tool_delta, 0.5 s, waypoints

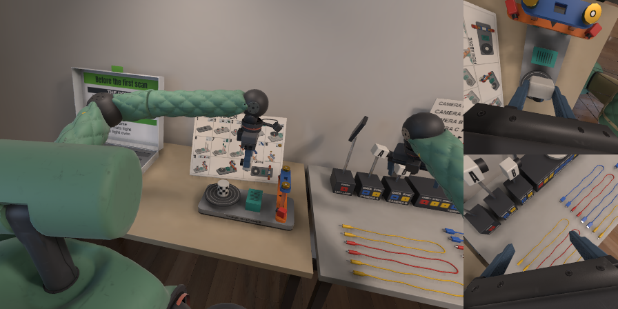R 596 424 646, 41 88 24, 71 -14 -69, 110. L 85 460 757, 0 100 0, -21 0 -98, 45. Base. Camera 679, 3 50 86, 100 -6 0

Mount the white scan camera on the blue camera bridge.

R500501500 L617502486500501500494 B500500500
